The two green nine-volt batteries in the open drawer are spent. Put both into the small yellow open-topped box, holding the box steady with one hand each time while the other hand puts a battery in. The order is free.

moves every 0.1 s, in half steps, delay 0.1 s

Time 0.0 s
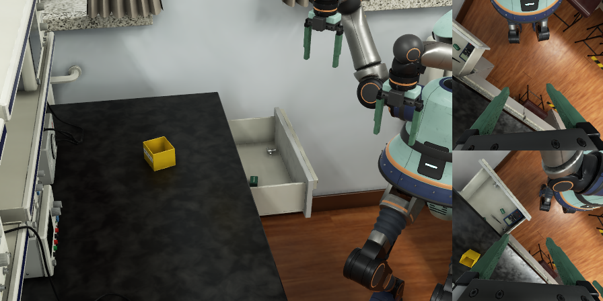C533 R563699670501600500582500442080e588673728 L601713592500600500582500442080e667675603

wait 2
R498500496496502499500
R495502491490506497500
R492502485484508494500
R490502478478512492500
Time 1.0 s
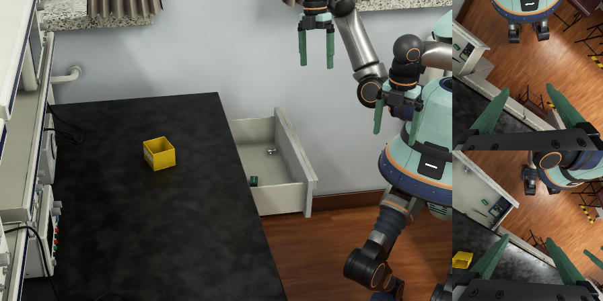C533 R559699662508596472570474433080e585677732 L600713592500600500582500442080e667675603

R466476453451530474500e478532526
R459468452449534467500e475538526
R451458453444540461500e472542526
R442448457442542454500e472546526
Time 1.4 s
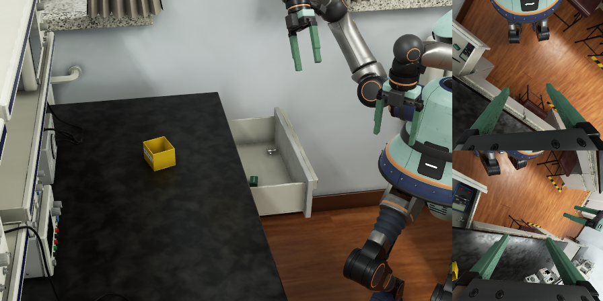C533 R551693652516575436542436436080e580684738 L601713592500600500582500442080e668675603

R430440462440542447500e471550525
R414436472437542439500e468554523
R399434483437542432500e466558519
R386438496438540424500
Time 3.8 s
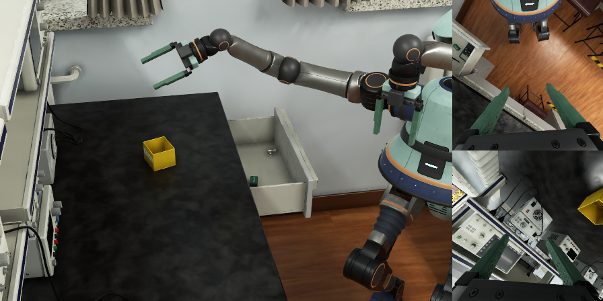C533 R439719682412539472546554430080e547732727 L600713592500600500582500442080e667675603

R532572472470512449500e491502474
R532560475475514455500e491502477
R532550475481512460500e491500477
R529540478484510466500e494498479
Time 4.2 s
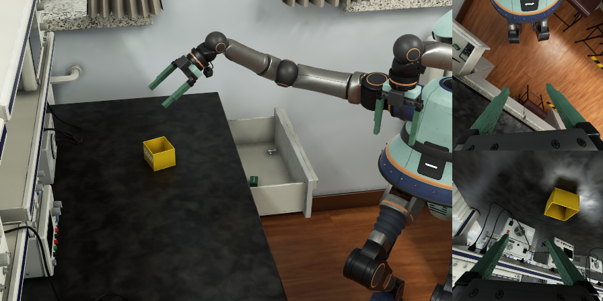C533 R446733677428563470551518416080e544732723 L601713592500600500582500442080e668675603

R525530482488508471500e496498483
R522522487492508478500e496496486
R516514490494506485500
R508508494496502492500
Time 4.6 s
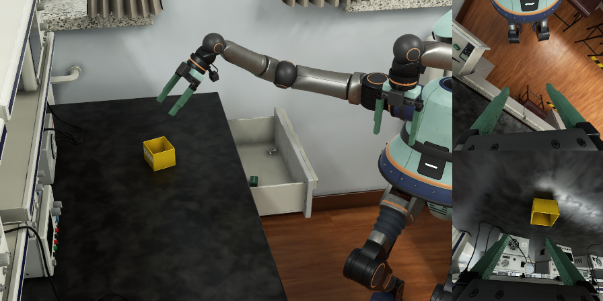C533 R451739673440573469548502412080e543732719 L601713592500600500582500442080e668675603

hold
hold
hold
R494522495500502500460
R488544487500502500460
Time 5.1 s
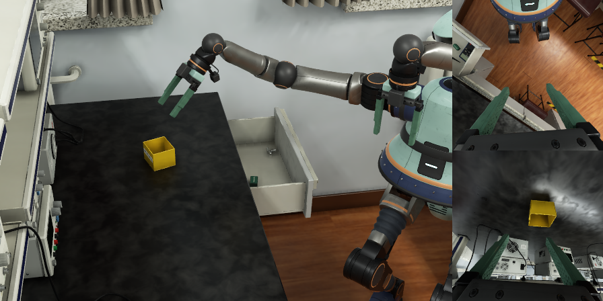C533 R452740672441574468548500412080e543732719 L601713592500600500582500442080e667675603

R483554483500500500460
R483554480500500500463
R480556480
R479556482500502500500
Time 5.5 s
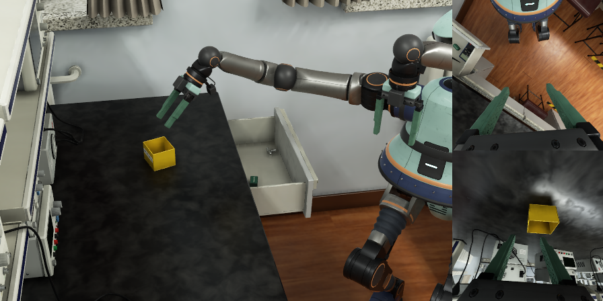C533 R449751669441574469547500412049e543734718 L600713592500600500582500442080e667675603

R479554485
R478550489
R481542492
R487530494
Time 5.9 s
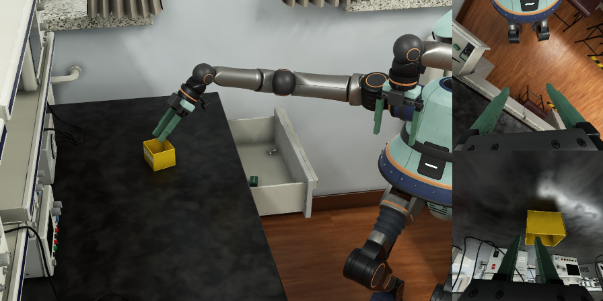C533 R444763666441575469546500411030e541737715 L601713592500600500582500442080e667675603

R493514496
R498504499
hold
R500500500500500500470
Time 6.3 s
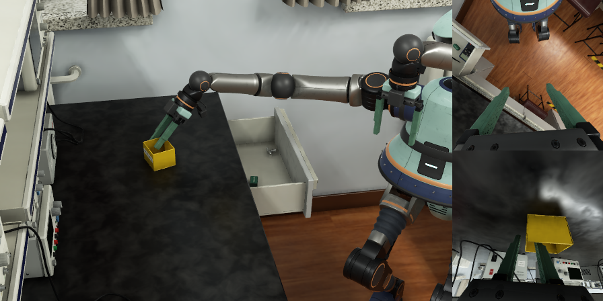C533 R442767665441575469546500411030e541739713 L600713592500600500582500442080e668675603

hold
hold
hold
hold
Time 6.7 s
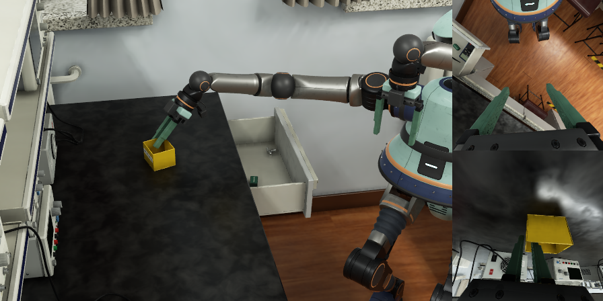C533 R442767665441575469546500411010e541739713 L601713592500600500582500442080e667675603

hold
hold
hold
R504480498 L494512498503492505500
R512462495500498500500 L487524497507484511500e520500473
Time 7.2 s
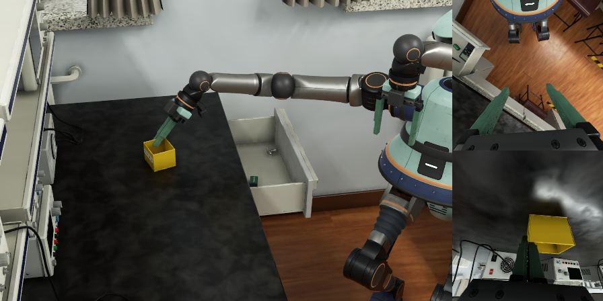C533 R442767665441575469546500411001e541739713 L600713592500600500582500442080e667675603

R537458481500494500500 L483532496511478515500
R560468469500490500500 L479536498514474517500
R578478461500488500500 L476538498516472519500
R585484454500488500500 L475540495517472520500
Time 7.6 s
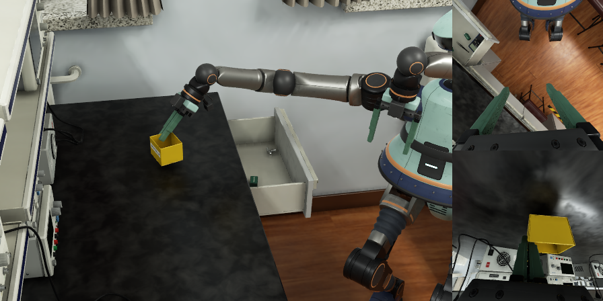C533 R449759661442574467550500413001e542737717 L597719591489599507589513456080e672675597

R587488453500488500500 L475540495519472518500
R587492453500486500500 L477540493520472517500
R587492453498486499500 L478540495520472517500
R587494453500488497500 L478540495521474515500e521506476
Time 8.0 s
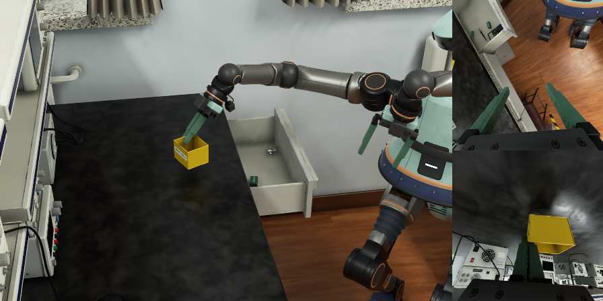C533 R468756651445574462558501418001e546735726 L592728590474595517593529479080e678676590

R585494454501488498500 L477538496522474514500
R584496453500488500500 L475538495522474514500
R587496453500488500500 L477538493524476515500
R587498453498488499500 L478540495525476513500
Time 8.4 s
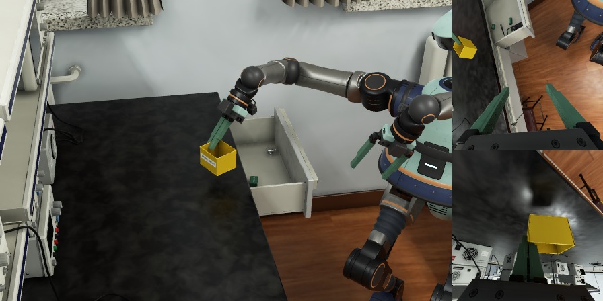C533 R487755641449574457565501424001e547733729 L587737589460588525591541504080e681678584

R582500452500486497500 L478538495527476512500
R584504450501486498500 L477538496527476512500
R583508447500486500500e485508477 L477536496528478510500
R581512448500488500500e485506472 L477536496529480512500
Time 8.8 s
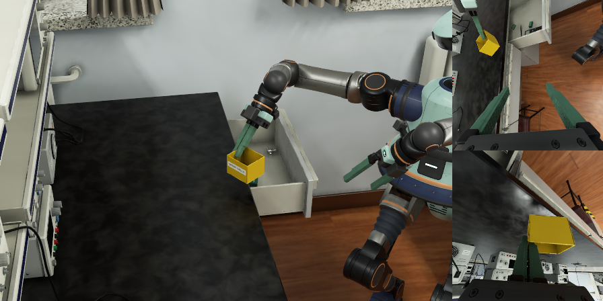C533 R506755631453574452572500430001e546735726 L582745588446577533584546530080e684684576

R575520445500488500500e484512463 L477538496531480510500
R571530440500486500500e483522455 L478538495531480510500
R563538441500484497500 L477536496532482509500
R552542442500486497500 L475536495532484509500
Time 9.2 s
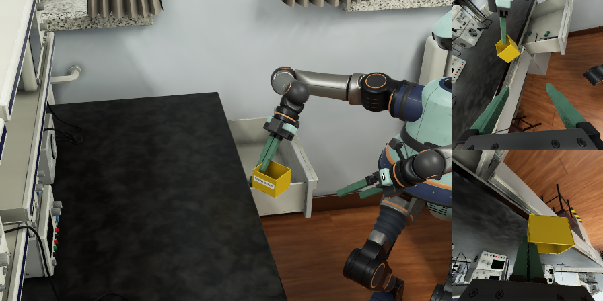C533 R523759619458574448578501437001e543738718 L577753587435564540574542552080e684694568

R541544448500488500500 L475536495532484509500
R530542455500490500500 L477536496533484507500
R521534466500492500500 L477536496535486508500
R513528475500494500500 L476536498535488508500
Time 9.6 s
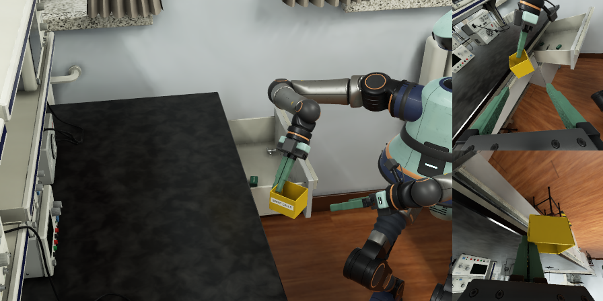C533 R533768607463574444584500445001e540743708 L571761586426549546564530570080e683709561

R507516485 L476534498533488507500e490574487
L476532498532490506500
L477530502530492505500
L477526502527492505500
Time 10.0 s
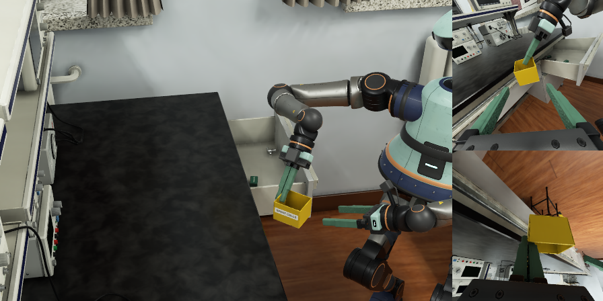C533 R535772604465574443585500447001e540745706 L566769586420533550557514581080e682726557

L475520508522494505500
L477514509517496504500
L486508507
L496502502503500500500
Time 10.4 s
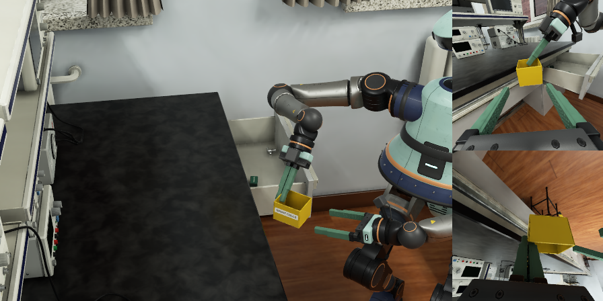C533 R535772604465574443585500447001e540745706 L561773587417521551553501585080e679738558

hold
L500500500
L497500503
L481502513
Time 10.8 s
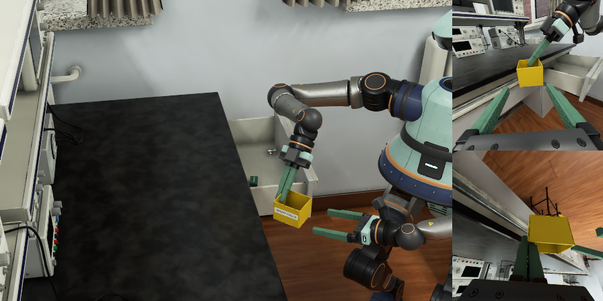C533 R535772604465574443585500447001e540745706 L560773587417521552553500585080e678739559

L464504524
L456504536499500502500
L458502541
L457504539
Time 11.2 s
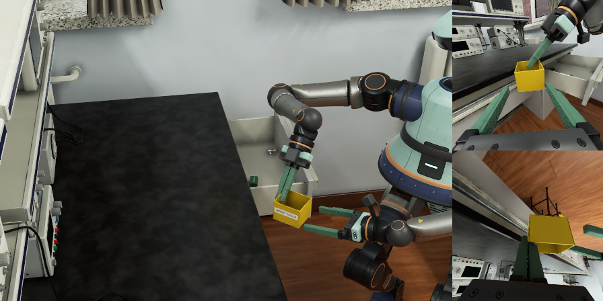C533 R535772604465574443585500447001e540745706 L554774592417521552553500585080e672740562

L456506534
L464504524501500498500
L473502517
L485502508
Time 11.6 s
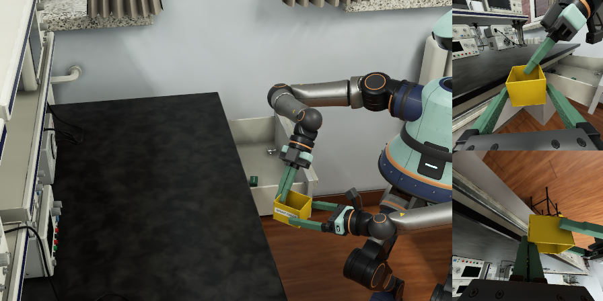C533 R535772604465574443585500447001e540745706 L545775600417521552553500585080e663742568

hold
hold
L500500500500500500487
hold
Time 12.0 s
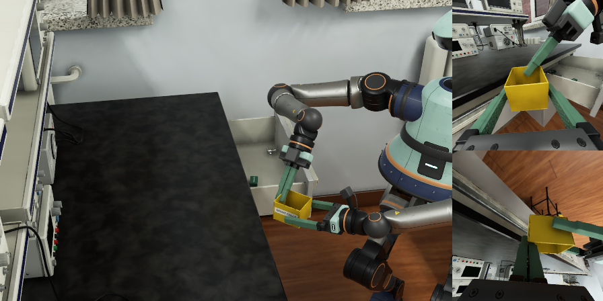C533 R535772604465574443585500447001e540745706 L543775601417521552553500585080e661743569

hold
hold
L501500498
L501500498500500500497
hold
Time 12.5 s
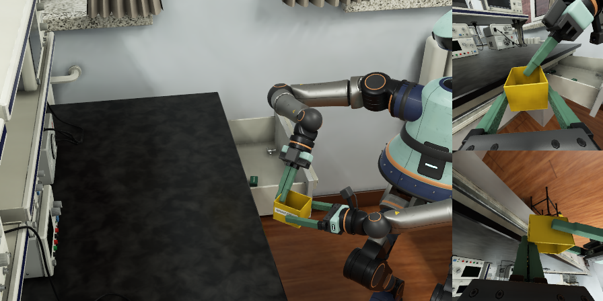C533 R535772604465574443585500447001e540745706 L543775601417521552553500585070e661743569

hold
R500500500500500500521
hold
hold
hold
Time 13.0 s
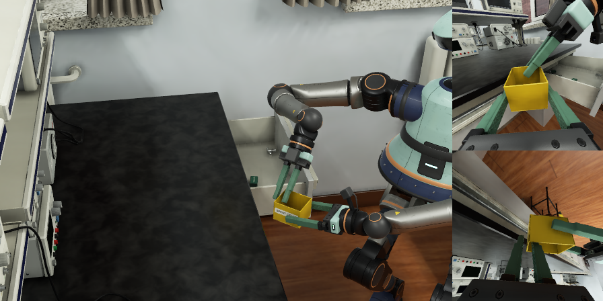C533 R535772604465574443585500447021e540745706 L543775601417521552553500585070e661743569

hold
hold
R503490505
R508470512
R511456527503498500500
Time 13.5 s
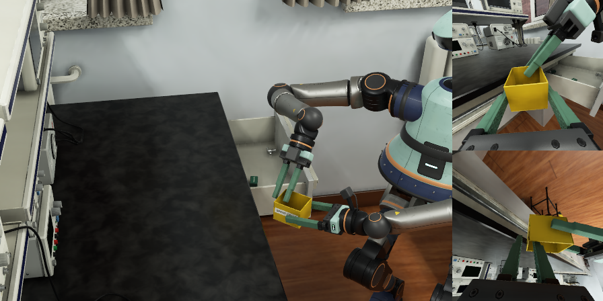C533 R535771605465575443585500447022e540745706 L543775601417521552553500585070e661743569

R514456546507496498500
R507474566513494498500
R496508586518490497500
R487534596522488495500
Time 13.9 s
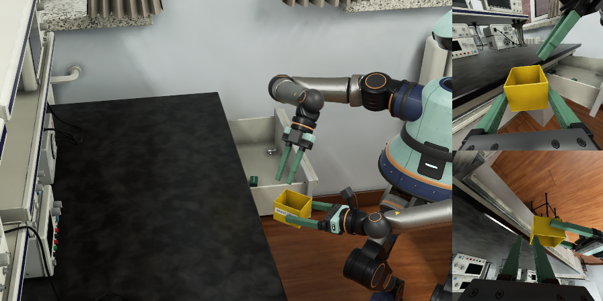C533 R537764616467578447587503450022e541740712 L543775601417521552553500585070e661743569

R484544596522488495500
R484548594522488495534
R484550594521488494500
R482550592521488494500
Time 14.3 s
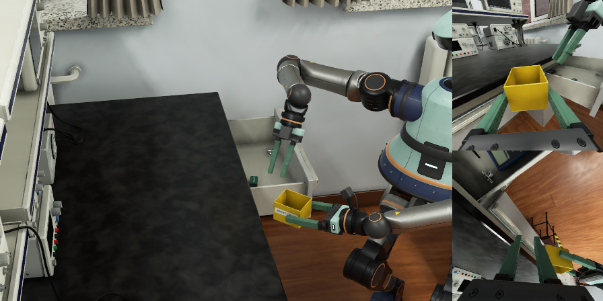C533 R533774637475587458591507460031e549732731 L543775601417521552553500585070e661743569

R481550591521488494500
R482552590521488494500
R484554591521488494500e537476537
R482554590519488493500
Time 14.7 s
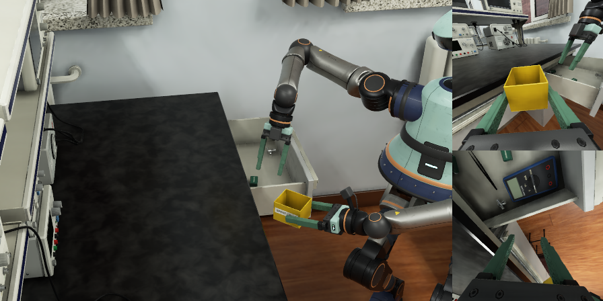C533 R530783655481593469594508468056e559723743 L543775601417521552553500585070e661743569

R482554587519488493500
R482558590519486493500
R482556587519486493500
R482554587518488491500
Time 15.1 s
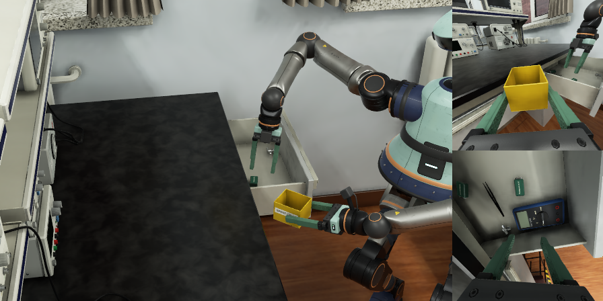C533 R525797677490598483598507480056e564719748 L543775601417521552553500585070e661743569

R483554582516488493500
R485552574515488494500
R487550565514490493500
R488544548512492495500
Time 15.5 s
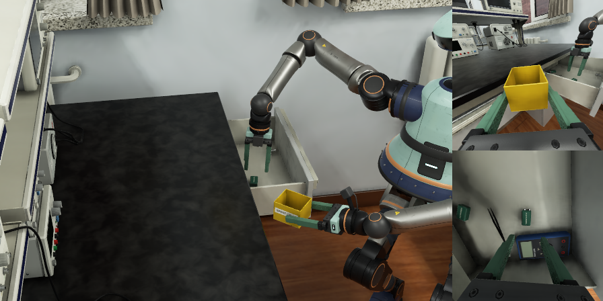C533 R522809694497600494599503490056e565717748 L543775601417521552553500585070e661743569

R493540533509494495500
R496530520505496497500
R498514509503498500500
hold
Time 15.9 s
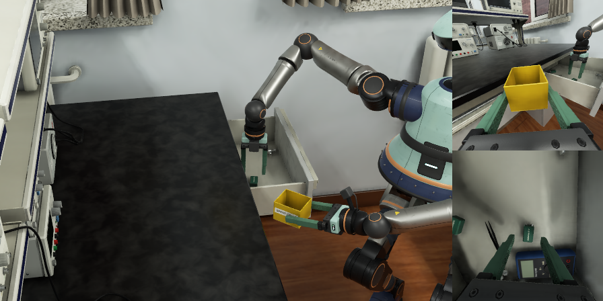C533 R520817701500600500600500494056e563719746 L543775601417521552553500585070e661743569

hold
hold
hold
R501516498
R501532498
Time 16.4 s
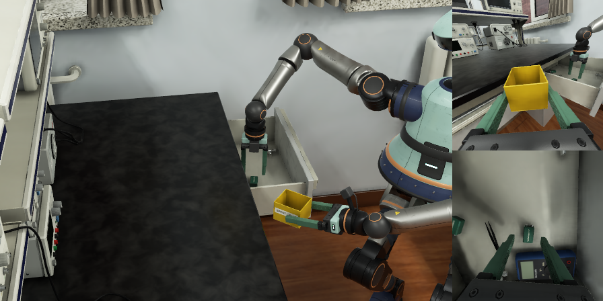C533 R520817701500600500600500494056e562719746 L543775601417521552553500585070e661743569

R501538498
R501534498500498500500
R501528498
R500520500
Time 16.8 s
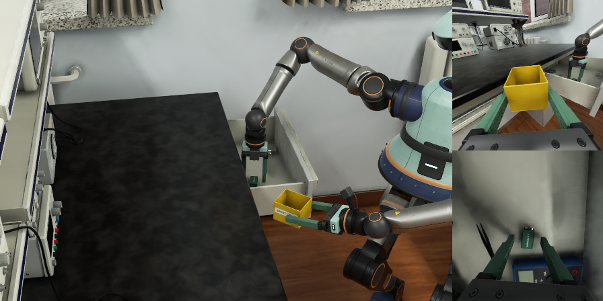C533 R521825700500600500600500495056e560722744 L543775601417521552553500585070e661743569

R500510500
hold
hold
R500500500500500500460
R500500500500500500460
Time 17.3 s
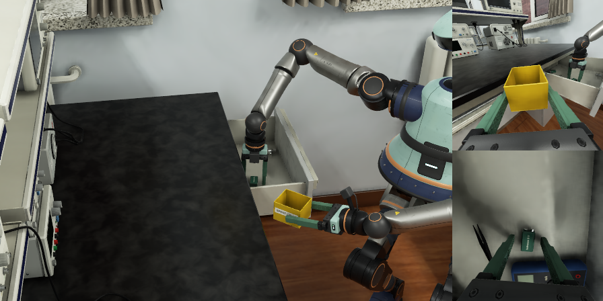C533 R521827700500600500600500495056e559723743 L543775601417521552553500585070e661743569

R500500500500500500460
R500498500500500500460
R500498500500500500463
hold
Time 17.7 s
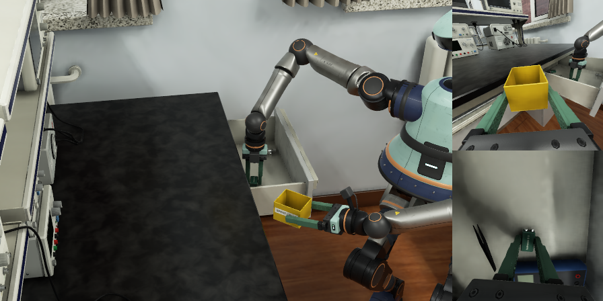C533 R521827700500600500600500495026e559723743 L543775601417521552553500585070e661743569

hold
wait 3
R500478500
R501452498
R504430485499504502500
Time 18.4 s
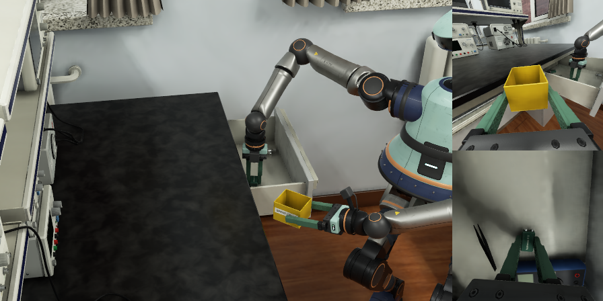C533 R521825700500600500600500495025e559722744 L543775601417521552553500585070e661743569

R510422469497508500500
R516420450497510500500e511498509
R517426436496510499500
R518432426493510499500
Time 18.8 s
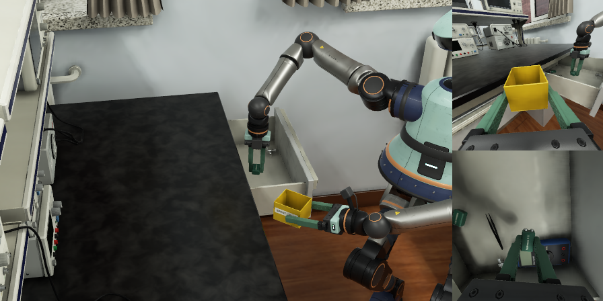C533 R523809694499600498599501490025e563719747 L543775601417521552553500585070e661743569

R521436419491512498500
R521442416490512497500
R521442413488512495500
R522444412485510496500
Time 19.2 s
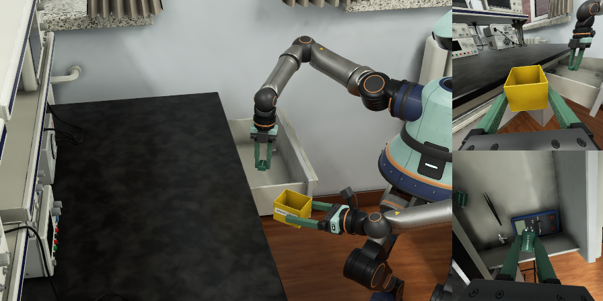C533 R527794677500600493598499481025e560722744 L543775601417521552553500585070e661743569

R521446413484510494500
R523446410484512494500
R522446409485512493500
R521448410487510494500
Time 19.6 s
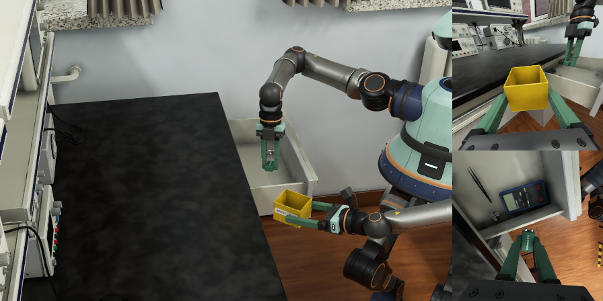C533 R532782657502598481596493473025e552729737 L543775601417521552553500585070e661743569

R519450412488510495500
R519452412493512496500
R519456409498512499500e461522397
R518462408503512503500e469514382
